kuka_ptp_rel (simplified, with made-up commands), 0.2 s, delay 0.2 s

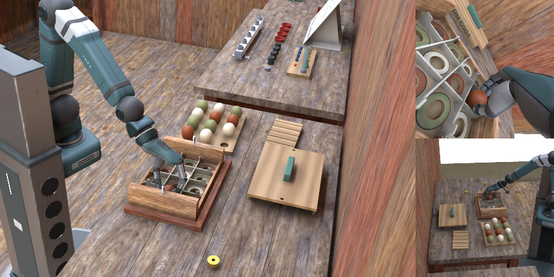R joints 92 1 129 1 -27, 42 -490 56, -28 -24 -93, 33 -93 14, 33, tips 15 21 124, 21 71 126, 4 68 125. Torso joints 469. Base. Camera -700 -1158 858, 68 50 -54, 62 -78 6

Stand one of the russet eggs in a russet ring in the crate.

GRIP(40.0)
